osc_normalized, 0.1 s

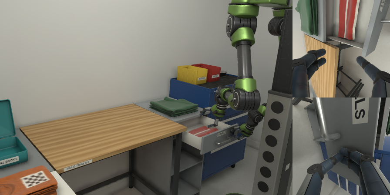R 266 -161 719, 81 -1 -58, 58 -1 81, 0, tips 0 -4 144, 12 4 145, -12 3 146. L 299 126 887, 71 -1 -70, -70 1 -71, 70, tips 0 44 146, 12 -43 147, -12 -43 147. Base. Camera -672 1460 1497, 73 -62 -28, -64 -77 3

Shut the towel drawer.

[0.041, 0.001, -0.001, 0.002, -0.014, 0.001, 1.00, 0.000, 0.000, 0.000, 0.000, 0.000, 0.000, 0.000, 0.000, 0.000, 0.000, 0.000, 0.000, 0.000, 0.000, 0.000, -0.11, 0.000, 0.000, 0.000, 0.000, 0.000, 0.000, 0.000, 0.000, 0.000, 0.000, 0.000, 0.000]
